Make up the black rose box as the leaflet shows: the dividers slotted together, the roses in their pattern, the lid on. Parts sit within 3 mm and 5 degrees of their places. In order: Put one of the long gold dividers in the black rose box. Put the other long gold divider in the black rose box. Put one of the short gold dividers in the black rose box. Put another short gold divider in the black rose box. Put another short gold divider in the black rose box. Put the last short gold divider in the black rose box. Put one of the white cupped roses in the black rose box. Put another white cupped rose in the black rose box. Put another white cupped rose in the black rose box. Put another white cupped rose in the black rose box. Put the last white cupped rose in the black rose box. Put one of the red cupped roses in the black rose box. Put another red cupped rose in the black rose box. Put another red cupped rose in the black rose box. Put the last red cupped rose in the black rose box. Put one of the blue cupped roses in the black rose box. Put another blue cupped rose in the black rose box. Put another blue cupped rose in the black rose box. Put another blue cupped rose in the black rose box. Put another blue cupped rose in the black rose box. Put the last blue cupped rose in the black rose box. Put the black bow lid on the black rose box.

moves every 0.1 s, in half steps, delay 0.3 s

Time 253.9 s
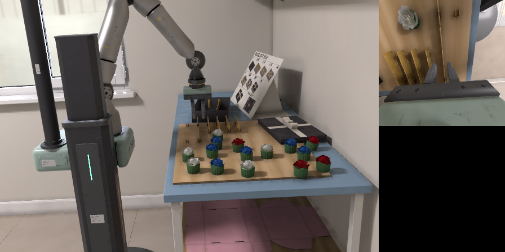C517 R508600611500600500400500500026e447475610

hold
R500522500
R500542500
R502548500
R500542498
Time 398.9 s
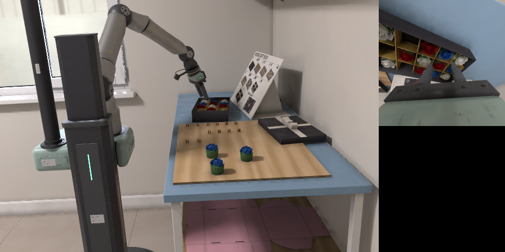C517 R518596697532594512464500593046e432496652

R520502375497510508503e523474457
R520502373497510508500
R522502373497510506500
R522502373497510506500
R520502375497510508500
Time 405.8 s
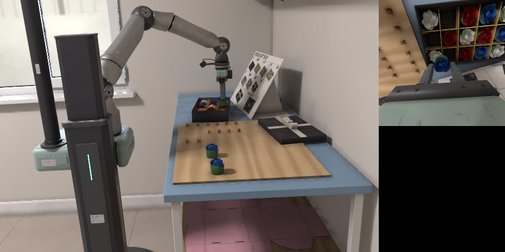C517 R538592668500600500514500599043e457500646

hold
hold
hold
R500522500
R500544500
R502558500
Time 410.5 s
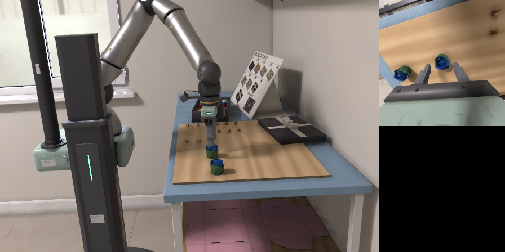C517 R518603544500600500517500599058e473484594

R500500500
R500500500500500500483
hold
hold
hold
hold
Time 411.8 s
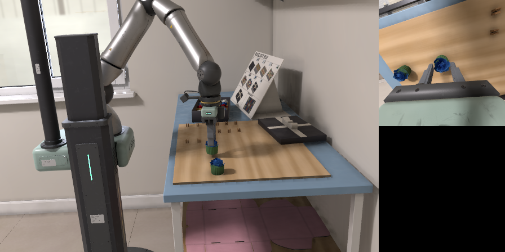C517 R518601544500600500516500599043e472483594

R494494623500498500500e448484542
R492498624
R494500623
R494502623
R493502621
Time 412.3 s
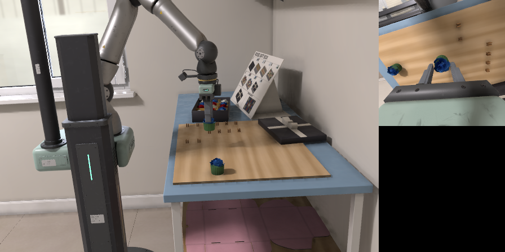C517 R517588566500600500516500599043e455475604

R493502621
R494502623
R494504623
R494504623502498500500
R495504621
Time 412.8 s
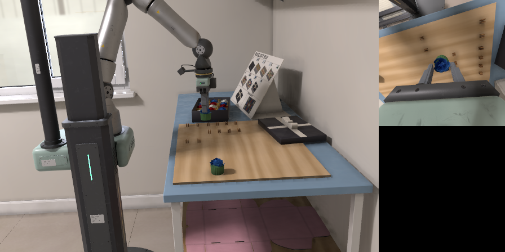C517 R516588600500600499516500599043e445474613

R493506621
R493508621e488526560
R494508623500498500500
R493508621
R493508619
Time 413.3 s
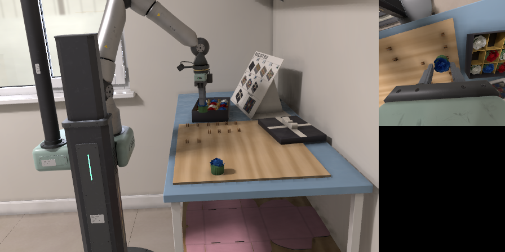C517 R514589634500600500515500599043e440478625

R493508616
R494508595
R498506569
R498502536
R501500512
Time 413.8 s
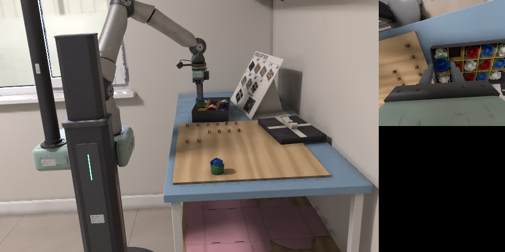C517 R512591667500600499514501599043e438487641

hold
hold
R500500500
hold
hold
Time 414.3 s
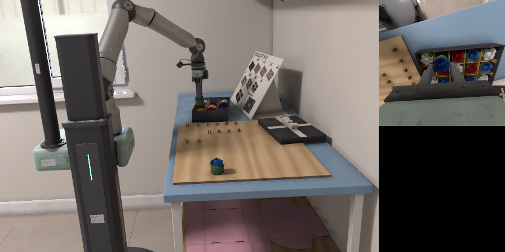C517 R512592677500600500514500599043e438491646

R500522500
R500544500
R500558500
R500556500
R500538498
R500518500500500500503
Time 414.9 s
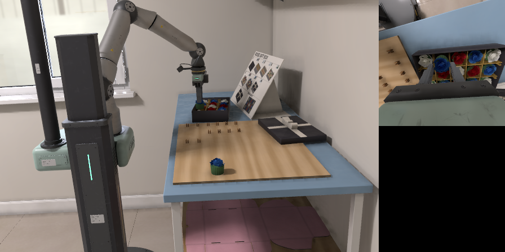C517 R512599677500600500514500599043e439492647

R500506500
hold
hold
hold
hold
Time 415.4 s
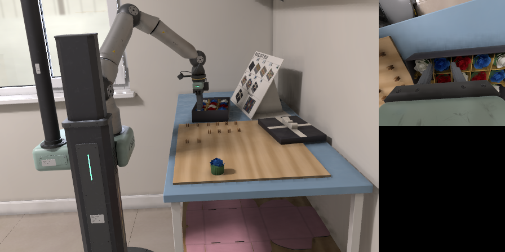C517 R512606677500600500514500599046e442496650

R500472498
R501446490500498500503
R502442449500494500500e486462463
R506456407500492500500
R507474381500490500500
R508492370500488500503
R508502368500488502500
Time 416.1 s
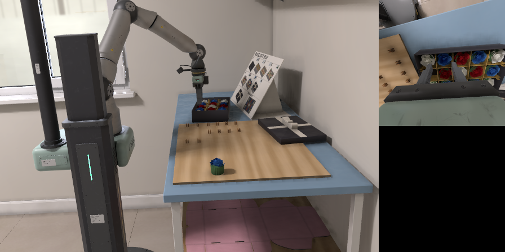C517 R512597672500600500512500599049e440491645

R507502366500488502500
R505502367498488500500
R506502369498488500503
R508502368498488500500
R509504366500488500500
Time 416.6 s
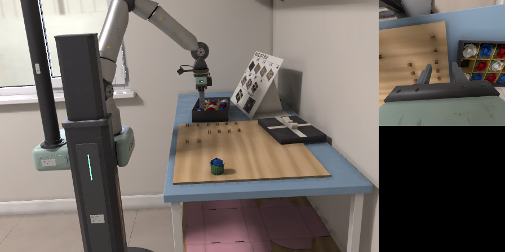C517 R514594637500600501501499600052e443480628

R508504368500488500500e527494457
R508504368498488500500e528498461
R506504369498488500500e534502458
R507504366500488500503e537504456
R508506368500488500500
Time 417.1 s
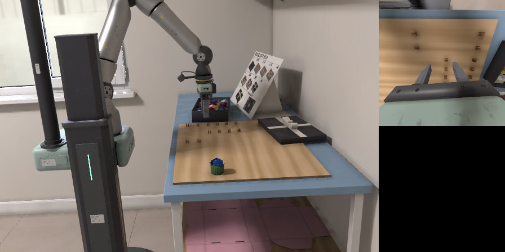C517 R516595600500600501489499599055e450476613

R508506368498488500500
R508506368498488500500
R507506366498488500500
R508506368500488498500
R508508368500488498500
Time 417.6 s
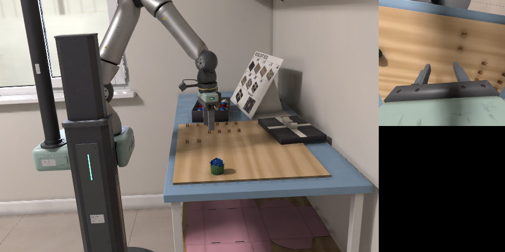C517 R518596564500600501478499598058e460478600

R506508369498488500500
R506508375498488500500
R505506397500490500500
R504506423500494500500
R503504457
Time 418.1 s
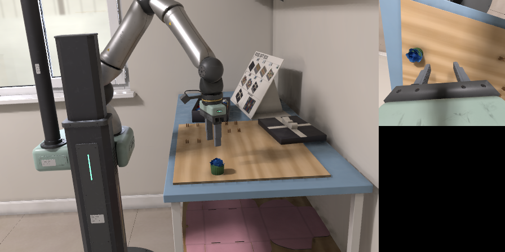C517 R520598528500600500467500594058e474484582

hold
R500498498
hold
R500500500
hold
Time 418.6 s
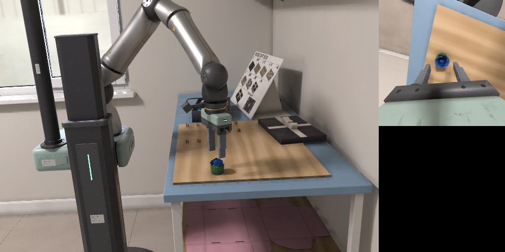C517 R520599510500600500462499592058e479490572

hold
hold
R500514500
R500528500e516514498
R502534500
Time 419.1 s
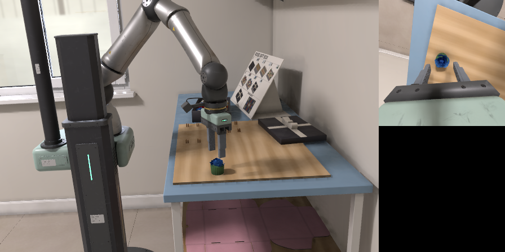C517 R520599510500600500462500592058e479490572

R502528502
R500516500
hold
R500500500
R500500500500500500483
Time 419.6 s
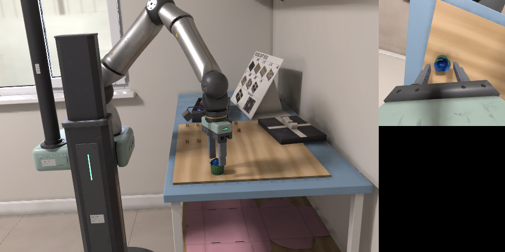C517 R521606510500600500462500592058e482493571

hold
hold
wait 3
R500474500
R500446504500498498500
R500422520500496498500
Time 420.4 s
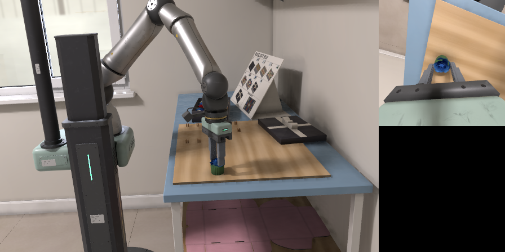C517 R521606510500600500462500592043e482493571

R501416542500492500500
R501440580500484502500
R500476613500478502500
R502494627500476500500
R502498627500474500500
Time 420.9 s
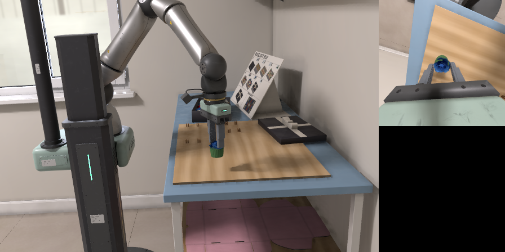C517 R521591515501600500459500591043e474485576

R502500627500474500500
R502500627500476502500
R502500627500476502500
R504502624502476500500
R502502627502474500500e474494537
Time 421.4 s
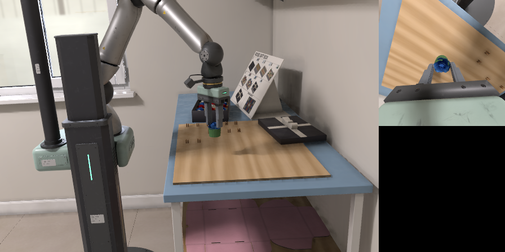C517 R521588548501600499439501579043e460476590

R502502627500474500500
R502504629500476500500
R502504625502476500500
R502504627502474500500
R502506627500476500500
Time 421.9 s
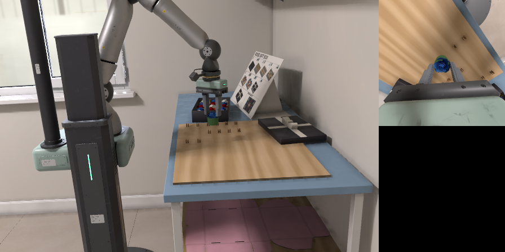C517 R522588583500600499422501562043e452474600

R502506627500476500500
R502506627500474500500
R502506625502476500500
R502506627502476500500
R503508622500476500500
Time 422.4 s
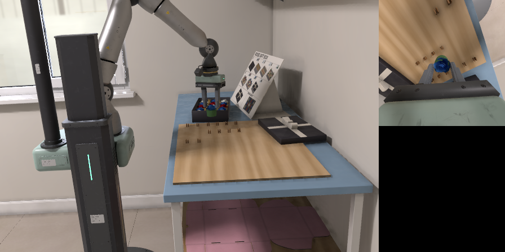C517 R522589618500600499410501543043e451476610

R501508619500476500500
R501506599502480500500
R502504570502486500500
R502504538
R501502512500498500500
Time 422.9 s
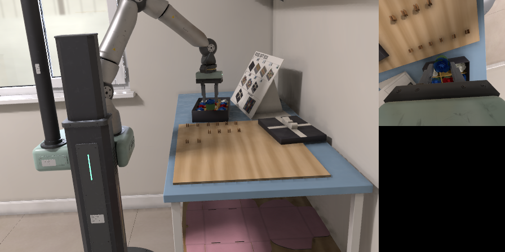C517 R523591652500600499402500521043e453482623

hold
R500500500
hold
hold
R500522500
R498544500
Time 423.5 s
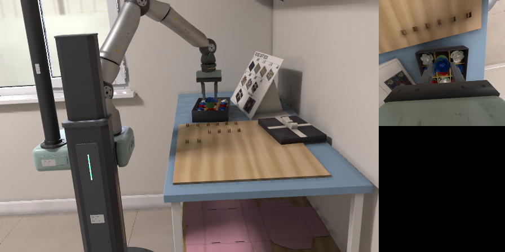C517 R523592662500600500401500514043e455485628

R500558500
R500556498
R500540498
R498518500500500500503
R500504500
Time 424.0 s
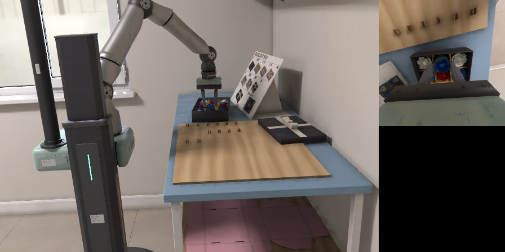C517 R523602662500600500401500514043e458488630

hold
R500500500
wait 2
R500476500
R506452495
R530444477500496500500
